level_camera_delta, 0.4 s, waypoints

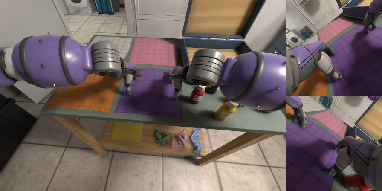R 127 379 333, -5 100 1, 7 -1 100, 80, tips 15 1 124, 21 91 125, 4 101 125, -13 90 121. L -50 378 357, 5 100 0, -17 1 -98, 81, tips 15 -1 124, 21 -93 126, 4 -101 125, -13 -92 122. Base. Head 5 52. Camera 394, 0 79 62, 100 0 0

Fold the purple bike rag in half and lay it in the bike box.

R500503499500499501480t500512500i500492500m500491501r500496500 L500503500500499500494t500498500i500502500m500506500r500500500 B500501500 E501500
